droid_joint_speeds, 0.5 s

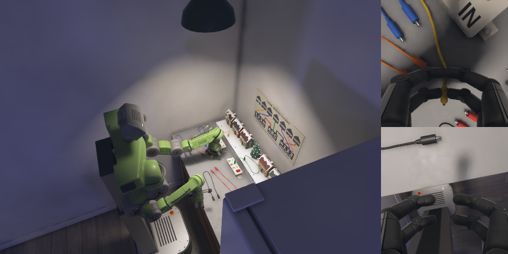R joints -5 -58 72 100 118 150 -136, 308 -177 49, 0 0 -100, -18 -98 0, 25, tips 18 -21 131, 18 20 130, -18 21 130, -18 -21 130. L joints -7 17 39 51 117 145 -97, 568 161 27, -8 9 -99, 71 -70 -13, 0, tips 19 6 130, 18 -4 130, -18 -11 129, -18 11 129. Torso joints 690. Base. Camera 80 -911 1532, 20 67 -71, 93 -35 -7

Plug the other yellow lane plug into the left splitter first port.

[0.00, 0.02, -0.04, 0.01, 0.02, -0.03, 0.02, 0.80, 0.000, 0.000, 0.000, 0.000, 0.000, 0.000, 0.000, 0.000, 0.000, 0.000, 0.000, 0.000, 0.05, -0.18, 0.60, -0.06, -0.43, 0.02, 0.00, 1.00, 0.000, 0.000, 0.000, 0.000, 0.000, 0.000, 0.000, 0.000, 0.000, 0.000, 0.000, 0.000, 0.008, 0.000, 0.000, 0.000]
